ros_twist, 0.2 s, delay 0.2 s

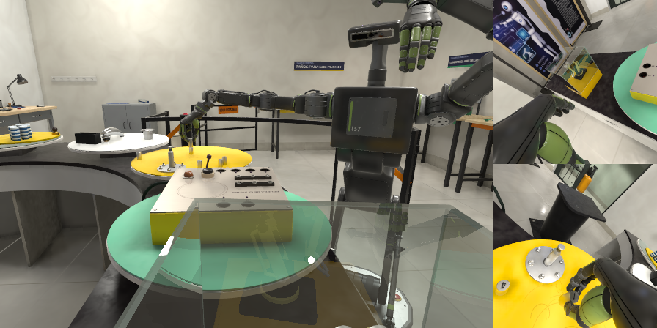R 203 -772 210, -1 0 -100, 74 -68 -1, 14, tips 15 31 124, 24 60 126, 6 61 125, -11 43 56, -22 42 51. L 476 95 503, 0 0 -100, -100 0 0, 96, tips 15 12 123, 21 -106 124, 4 -106 125, -13 -107 122, -28 -104 102. Base. Camera 1272 104 464, -85 -46 -27, -47 88 0

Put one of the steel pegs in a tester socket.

right_twist: {linear: {x: 0.161, y: 0.178, z: 0.022}, angular: {x: -0.01, y: 0.00, z: 0.58}}
right_gripper: {position: 0.000}
right_thumb: {thumb_x: 0.000, thumb_y: 0.000, thumb_z: 0.000}
right_index: {index_x: 0.000, index_y: 0.000, index_z: 0.000}
right_middle: {middle_x: 0.000, middle_y: 0.000, middle_z: 0.000}
right_ring: {ring_x: 0.000, ring_y: 0.000, ring_z: 0.000}
right_little: {little_x: 0.000, little_y: 0.000, little_z: 0.000}
left_twist: {linear: {x: 0.002, y: 0.000, z: -0.001}, angular: {x: 0.00, y: 0.00, z: 0.00}}
left_gripper: {position: 0.096}
left_thumb: {thumb_x: 0.000, thumb_y: 0.000, thumb_z: 0.000}
left_index: {index_x: 0.000, index_y: 0.000, index_z: 0.000}
left_middle: {middle_x: 0.000, middle_y: 0.000, middle_z: 0.000}
left_ring: {ring_x: 0.000, ring_y: 0.000, ring_z: 0.000}
left_little: {little_x: 0.000, little_y: 0.000, little_z: 0.000}
cmd_vel: {linear: {x: 0.000, y: 0.000}, angular: {z: 0.00}}
